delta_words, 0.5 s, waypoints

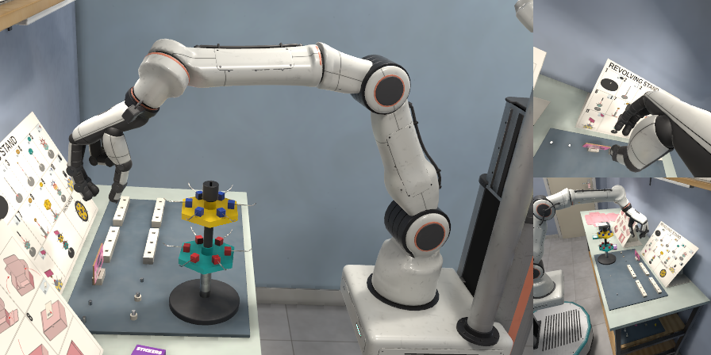R -281 501 1020, 2 100 0, -96 2 27, 30, tips 21 41 176, 33 92 178, 9 93 178, -14 57 94, -30 56 84. Base. Camera 721, 4 40 92, 100 -9 0

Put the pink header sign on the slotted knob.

R left 14 down 117 away 7 tipnear 1 ccw 21 tipleft 1 close 1t500500500i500499500m500501500r500500499l500500500 B500500500
